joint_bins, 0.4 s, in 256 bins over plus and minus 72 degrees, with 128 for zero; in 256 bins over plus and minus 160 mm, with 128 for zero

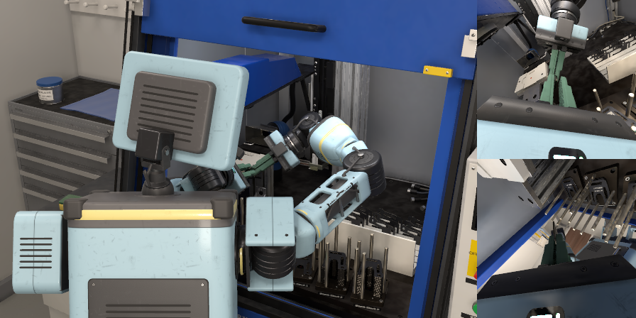R joints -48 132 71 75 -20 78 -135, 541 -204 248, -16 82 -55, -51 -55 -66, 2. L joints 83 -11 -60 107 1 -85 4, 488 -187 273, 83 -50 -26, -53 -53 -67, 11. Torso joints 446. Base. Camera -1247 -243 1083, 91 4 -41, 4 -100 -2

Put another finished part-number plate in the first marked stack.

128 128 128 128 128 128 128 52 128 127 127 127 126 127 129 0 128 128 128 128
